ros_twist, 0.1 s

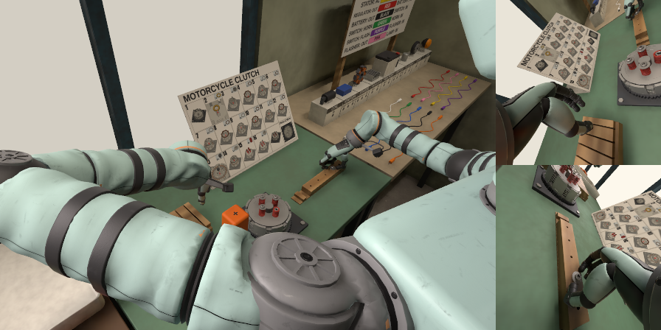R 528 -304 21, 0 0 -100, 39 92 0, 14, tips 14 20 90, 14 58 91, 6 36 60. L 470 168 151, 0 0 -100, -89 46 0, 28, tips 13 -19 104, 20 -59 106, 6 -59 105. Base. Camera -42 341 709, 66 -37 -65, -45 -89 6

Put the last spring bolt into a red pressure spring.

right_twist: {linear: {x: 0.000, y: 0.000, z: 0.000}, angular: {x: 0.00, y: 0.00, z: 0.00}}
right_gripper: {position: 0.013}
right_thumb: {thumb_x: 0.008, thumb_y: 0.030, thumb_z: 0.009}
right_index: {index_x: 0.004, index_y: -0.028, index_z: 0.005}
right_middle: {middle_x: 0.000, middle_y: 0.000, middle_z: 0.009}
left_twist: {linear: {x: 0.000, y: 0.000, z: 0.000}, angular: {x: 0.00, y: 0.00, z: 0.00}}
left_gripper: {position: 0.028}
left_thumb: {thumb_x: 0.000, thumb_y: 0.000, thumb_z: 0.000}
left_index: {index_x: 0.000, index_y: 0.000, index_z: 0.000}
left_middle: {middle_x: 0.000, middle_y: 0.000, middle_z: 0.000}
cmd_vel: {linear: {x: 0.000, y: 0.000}, angular: {z: 0.00}}
